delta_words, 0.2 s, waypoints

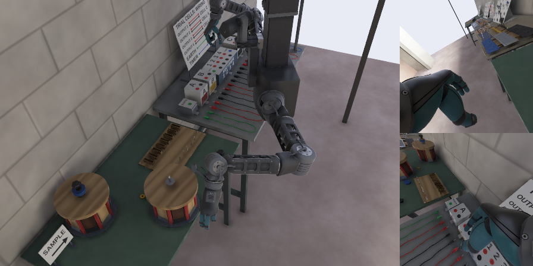R 28 1097 1793, 40 88 -25, -92 39 -12, 13, tips 15 27 125, 15 66 126, 6 43 74, -10 40 66. L -46 1198 739, -5 100 2, 18 -1 98, 54, tips 15 -12 125, 24 -82 125, 6 -82 125, -10 -41 66. Base. Camera 1434, -4 71 70, 100 6 0

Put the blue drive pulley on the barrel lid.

R tipaway 0 open 1t500499500i500500500m500500499r500500500 L away 1 tipnear 1 cw 1 open 1t500500500i500500500m500499500r500500499 B500500515
